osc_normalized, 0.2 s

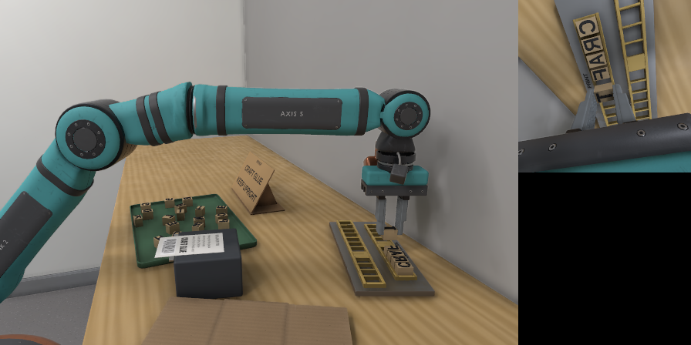R 901 -443 887, 0 0 -100, -87 49 0, 25. Base. Camera 376 -931 1191, 43 86 -27, 89 -45 -2

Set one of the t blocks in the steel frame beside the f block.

[0.004, -0.004, -0.003, -0.001, -0.005, 0.001, 1.00, 0.000, 0.000, 0.000]
